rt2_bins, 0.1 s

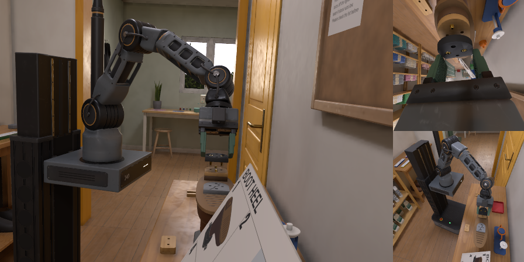R 526 -293 237, 10 -50 -86, 98 18 1, 55. Base. Camera 637 -1035 390, -21 97 -14, 97 22 5

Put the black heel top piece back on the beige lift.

0 129 128 126 128 128 128 132 128 128 128
